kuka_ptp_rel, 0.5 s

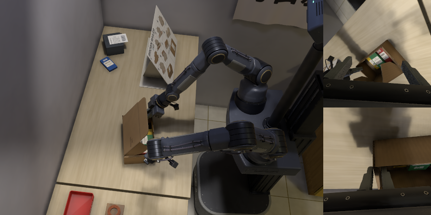R joints -31 61 -27 98 20 -3 -11, 592 -79 71, 54 6 -84, -12 99 0, 17. L joints 7 38 0 79 6 67 -52, 531 205 217, -6 -43 -90, 67 65 -36, 110. Torso joints 553. Base. Camera 574 876 1485, -3 -58 -81, -100 -2 6

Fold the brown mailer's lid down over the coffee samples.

R: PTP_REL {A1 0.58, A2 0.90, A3 0.25, A4 -1.05, A5 -0.07, A6 0.08, A7 0.03}
R: GRIP(6.9)
L: PTP_REL {A1 -15.51, A2 -3.39, A3 -6.73, A4 2.16, A5 -15.40, A6 2.73, A7 17.26}
